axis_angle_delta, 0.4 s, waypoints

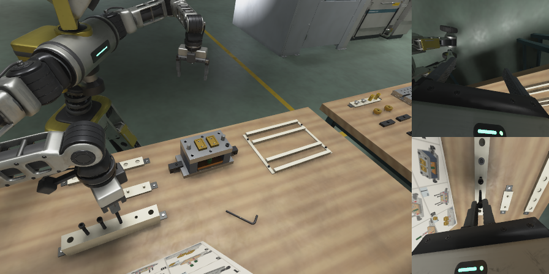R 298 -423 142, 0 -1 -100, -71 70 -1, 12. L 381 200 157, 0 0 -100, 100 -3 0, 106. Base. Camera 509 -646 627, -3 71 -70, 99 12 8

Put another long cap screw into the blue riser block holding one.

right position: 2.7 4.0 4.9; rotation: 0.01 0.01 1.00 18.7; gripper: 0.0
left position: 0.0 0.1 0.0; rotation: -0.99 0.14 0.08 0.6
base: 0.0 0.0 0.0
